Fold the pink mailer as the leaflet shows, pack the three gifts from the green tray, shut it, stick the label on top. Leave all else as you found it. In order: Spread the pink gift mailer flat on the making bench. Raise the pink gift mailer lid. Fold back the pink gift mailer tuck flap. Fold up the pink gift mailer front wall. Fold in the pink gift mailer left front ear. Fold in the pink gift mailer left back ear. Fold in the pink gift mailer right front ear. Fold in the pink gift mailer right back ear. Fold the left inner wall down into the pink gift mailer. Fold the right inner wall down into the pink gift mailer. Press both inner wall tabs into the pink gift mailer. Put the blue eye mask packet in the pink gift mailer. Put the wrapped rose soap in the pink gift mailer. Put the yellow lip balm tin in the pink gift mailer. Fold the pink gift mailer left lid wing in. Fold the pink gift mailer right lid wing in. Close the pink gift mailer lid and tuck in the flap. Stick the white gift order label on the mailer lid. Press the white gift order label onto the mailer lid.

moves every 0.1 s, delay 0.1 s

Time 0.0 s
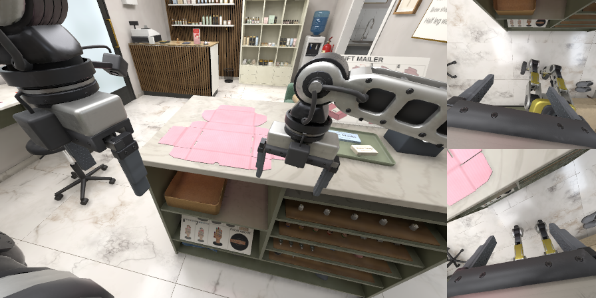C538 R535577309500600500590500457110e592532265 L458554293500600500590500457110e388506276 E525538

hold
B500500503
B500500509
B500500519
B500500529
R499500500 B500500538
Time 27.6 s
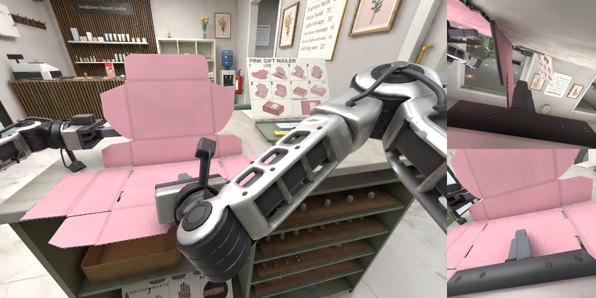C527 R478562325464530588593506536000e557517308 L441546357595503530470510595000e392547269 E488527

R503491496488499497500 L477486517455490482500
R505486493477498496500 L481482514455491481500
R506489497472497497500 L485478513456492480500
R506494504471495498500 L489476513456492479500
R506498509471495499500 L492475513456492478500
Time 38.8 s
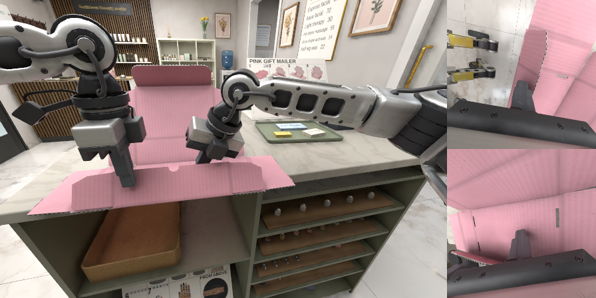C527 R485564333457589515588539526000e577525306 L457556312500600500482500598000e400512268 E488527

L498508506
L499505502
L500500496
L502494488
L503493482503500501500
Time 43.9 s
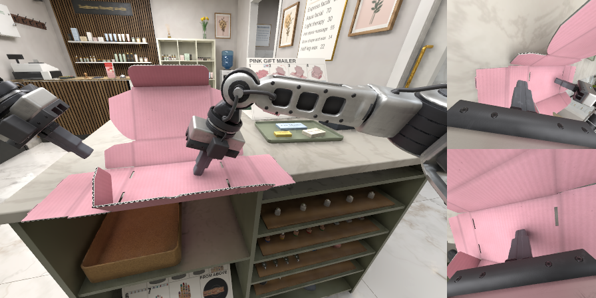C527 R485563332457589514589538526000e577525306 L426549330554581525583445500000e380535253 E488527

L494498547
L497500547499500499500
L505508542498500499500
L513517534497500499500
L517527514492499499500
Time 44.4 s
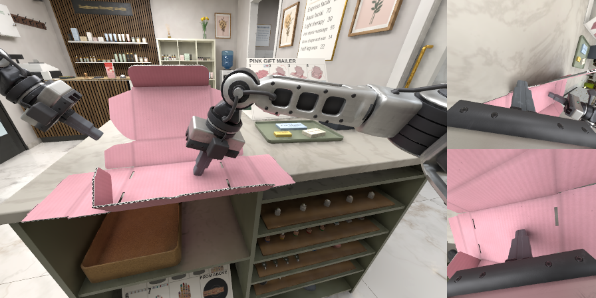C527 R485564332457589514589538526000e577525306 L422548352558578523580441499000e396530272 E488527

L518533494488499499500
L513524479489500499500
L508512472491500499500
L506504471
L508501472
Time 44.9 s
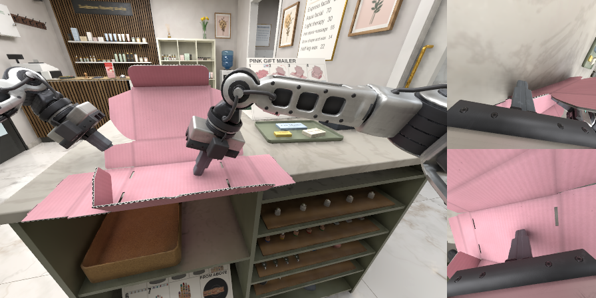C527 R485564332457589514589538526000e577525306 L429560348559580510579440510000e396536273 E488527

L511505472501500502500
L516507475505500503500
L525505480511500504500
L529500484516500505500e484501477
L536501490516501507500e492496487
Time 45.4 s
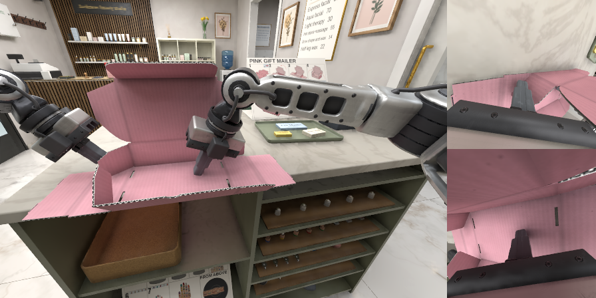C527 R485563333457589514589538526000e578525306 L436560334556580519581442507000e384540259 E488527

L534503500513500508500
L528504510507499507500
L526505518501499506500
L520504524499499505500
L513502526499499504500
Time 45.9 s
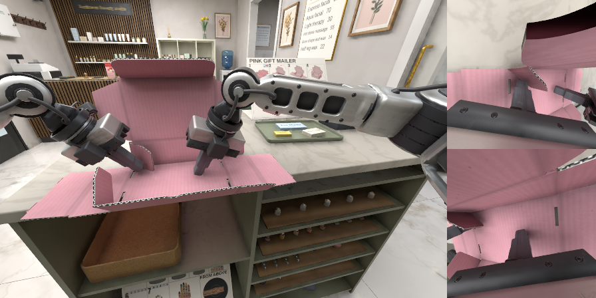C527 R485563332457589514589538526000e577525306 L453561335546582534588452497000e385537262 E488527

L506500517
L501502505
L497503491500500499500
L494501481
L498495479497499502500
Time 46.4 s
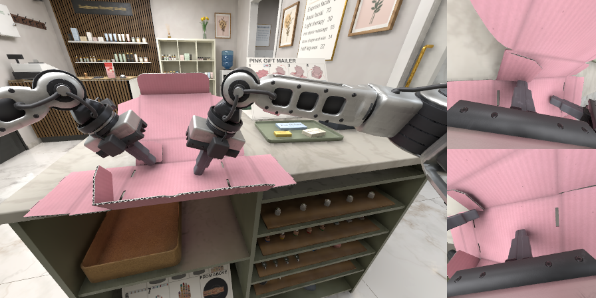C527 R485563333457589514589538526000e577525306 L456561340543584534589455498000e390536267 E488527

L505491482493498507500
R499505500500501500500 L511490485492497510500
R498501500500502500500 L512492488492497512500
R498498500500503501500 L512495489492497513500
R500493500500503501500e502493498 L512497490492497512500
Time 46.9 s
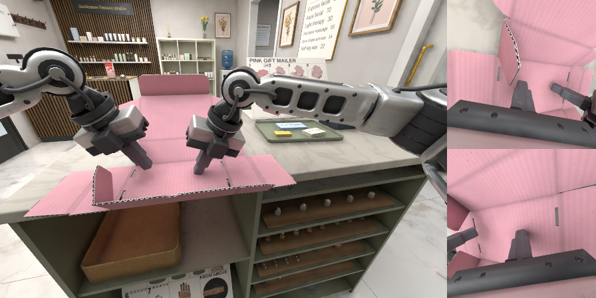C527 R485563332458589514589538525000e577524306 L458557330529592526595468506000e393529268 E488527

R513479499498502495500 L510504493494498509500
R528466497495502489500 L507511497496499505500
R537463494494502488500 L504515498497500504500
R542467491494502489500 L504515499497500504500
R542472483495501489500 L503512499
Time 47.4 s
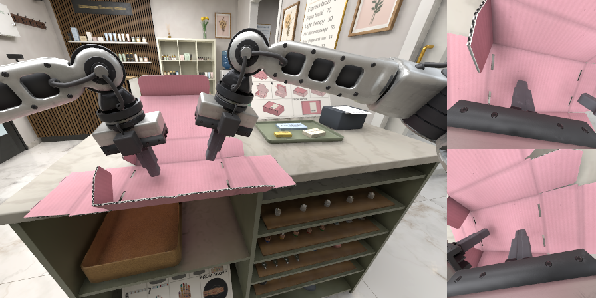C527 R495551331469594511594529519000e579517303 L463561327514597517598484512000e401525274 E488527

R539476474495501489500 L501509499499500501500
R529483462495501490500e514486486 L499507499
R518491453496501492500e511487487 L499509499
R509501449496500493500e507491491 L499510499
R504510452496500494500e503494495
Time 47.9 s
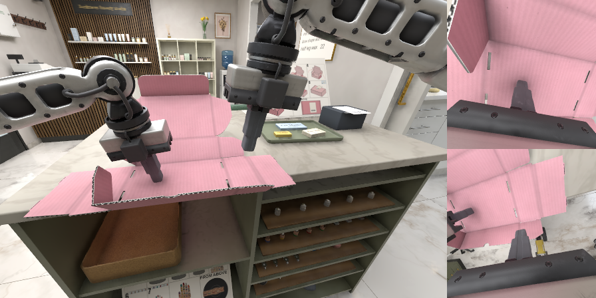C527 R512540314485599503598514515000e586509296 L464564327512598516598486512000e401526275 E488527

R497526467e501503501
R493541484498500499500e500512506
R494549500e502519509 L499509499498500501500
R496547509499500501500e503521509
R498529508e503514505
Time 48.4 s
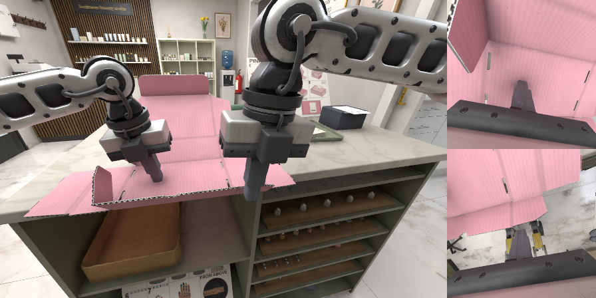C527 R511556300491600499599509515000e587513297 L464564327512598516598486512000e401526275 E488527

R499509503
hold
hold
R500500501
L500508499
L501503497499499500500
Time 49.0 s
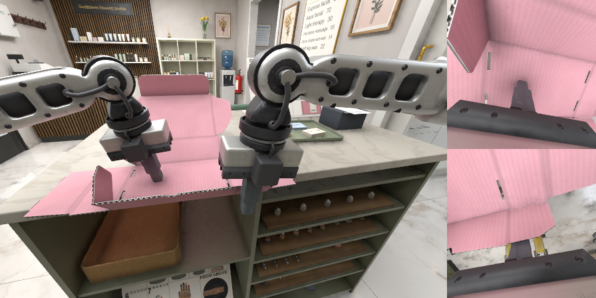C527 R511563302490599499598510514000e588516299 L464564327512598516598486512000e402526275 E488527

L502493496499495499510
L498474497497486498507
L492457499495477496514e504476495
L489457499493470494500
L488463499493466494540
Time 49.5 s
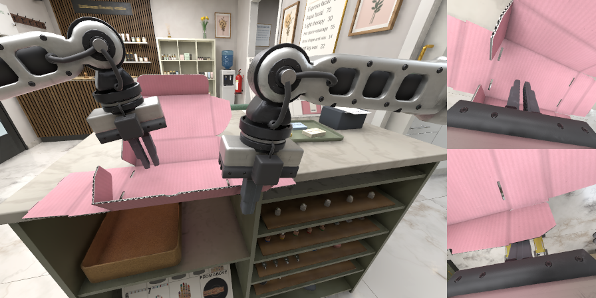C527 R511563302490599499598510514000e588516298 L462551326512598513591484538023e403520274 E488527

L488471500493465494500
L488477499493464494522
L487484499493464494500
L485489499493464495521
L484493499492464496500
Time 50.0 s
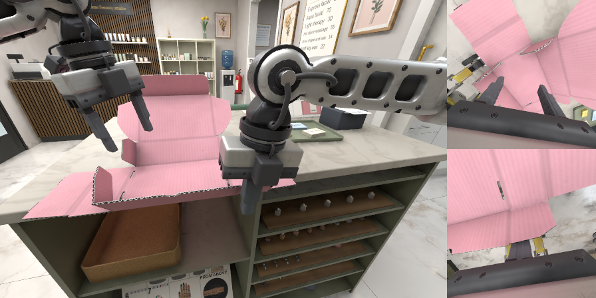C527 R511563302490599499598510514000e588516298 L455538325516598509544485588085e403513271 E488527

L484498498492465496518e494495492
L482505498492467496500
L481509497493470497500
L488507498496482498500
hold
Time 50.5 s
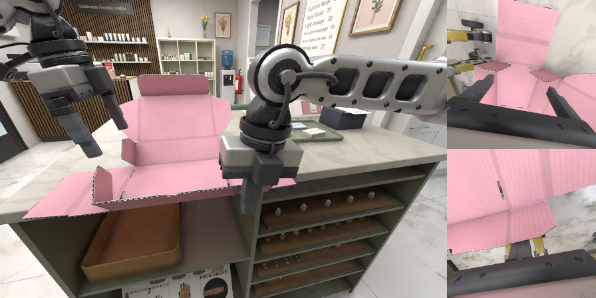C527 R511563302490599498598510514000e588516298 L446539324518598505484498599110e398512266 E488527

hold
hold
L500508499500500500500
L500515498
L500515499
L500511499500500500494
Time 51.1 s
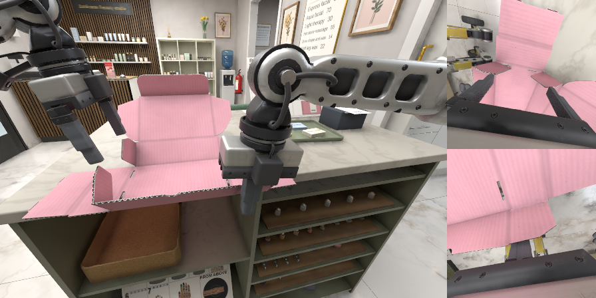C527 R511563302490599499598510514000e588516298 L445542324518598506483498598110e396514266 E488527

L500508499
L500508499500500501477
L501509499
L501509499500500500484
L501510499500500500500
